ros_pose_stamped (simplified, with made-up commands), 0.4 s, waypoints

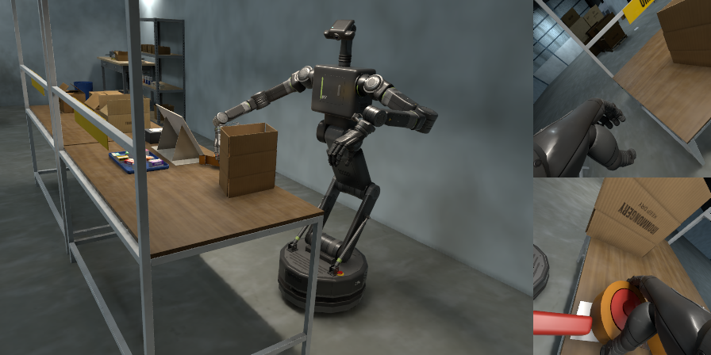R 455 -391 820, -1 0 -100, 53 85 0, 96, tips 17 -13 122, 22 113 120, 5 106 126, -12 102 123, -28 105 101. L 498 432 1022, 9 -3 -100, -93 35 -9, 52, tips 15 -13 124, 21 -80 125, 4 -80 125, -13 -81 122, -27 -83 109. Base. Camera 1774 1423 1491, -63 -70 -32, -75 66 5
right_pose: {position: {x: 0.4553, y: -0.3907, z: 0.8203}, orientation: {x: -0.275, y: -0.961, z: -0.001, w: 0.003}}
right_gripper: {position: 0.0960}
right_thumb: {thumb_x: 0.0171, thumb_y: -0.0132, thumb_z: 0.1221}
right_index: {index_x: 0.0218, index_y: 0.1126, index_z: 0.1202}
right_middle: {middle_x: 0.0048, middle_y: 0.1055, middle_z: 0.1258}
right_ring: {ring_x: -0.0116, ring_y: 0.1020, ring_z: 0.1229}
right_little: {little_x: -0.0277, little_y: 0.1052, little_z: 0.1012}
left_pose: {position: {x: 0.4981, y: 0.4322, z: 1.0218}, orientation: {x: -0.571, y: 0.820, z: -0.037, w: 0.026}}
left_gripper: {position: 0.0518}
left_thumb: {thumb_x: 0.0148, thumb_y: -0.0134, thumb_z: 0.1243}
left_index: {index_x: 0.0211, index_y: -0.0801, index_z: 0.1254}
left_middle: {middle_x: 0.0043, middle_y: -0.0803, middle_z: 0.1250}
left_ring: {ring_x: -0.0126, ring_y: -0.0812, ring_z: 0.1216}
left_little: {little_x: -0.0273, little_y: -0.0830, little_z: 0.1095}
base: {forward: 0.0000, left: 0.0000, turn_left: 0.000}

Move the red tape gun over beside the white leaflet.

right_pose: {position: {x: 0.4548, y: -0.3903, z: 0.8107}, orientation: {x: -0.275, y: -0.961, z: 0.000, w: 0.002}}
right_gripper: {position: 0.0925}
right_thumb: {thumb_x: 0.0134, thumb_y: 0.0006, thumb_z: 0.1240}
right_index: {index_x: 0.0199, index_y: 0.0895, index_z: 0.1266}
right_middle: {middle_x: 0.0060, middle_y: 0.0862, middle_z: 0.1263}
right_ring: {ring_x: -0.0111, ring_y: 0.0999, ring_z: 0.1229}
right_little: {little_x: -0.0277, little_y: 0.1053, little_z: 0.1012}
left_pose: {position: {x: 0.4975, y: 0.4328, z: 1.0219}, orientation: {x: -0.570, y: 0.820, z: -0.037, w: 0.026}}
left_gripper: {position: 0.0524}
left_thumb: {thumb_x: 0.0146, thumb_y: -0.0130, thumb_z: 0.1243}
left_index: {index_x: 0.0210, index_y: -0.0806, index_z: 0.1254}
left_middle: {middle_x: 0.0043, middle_y: -0.0804, middle_z: 0.1250}
left_ring: {ring_x: -0.0126, ring_y: -0.0817, ring_z: 0.1215}
left_little: {little_x: -0.0276, little_y: -0.0832, little_z: 0.1092}
base: {forward: 0.0001, left: -0.0001, turn_left: 0.000}
